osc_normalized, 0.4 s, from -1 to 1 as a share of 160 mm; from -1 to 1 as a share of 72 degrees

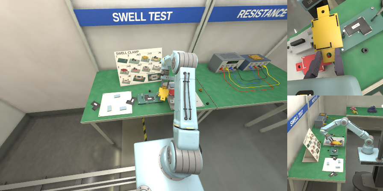R 555 -54 91, -65 26 -72, 36 93 1, 34. Base. Head -8 50. Camera 17 174 636, 64 -9 -76, -13 -99 0

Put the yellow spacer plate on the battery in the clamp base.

[-0.082, 0.190, 0.062, 0.001, -0.002, -0.519, 0.30, 0.000, 0.000, 0.000, 0.000, 0.000]
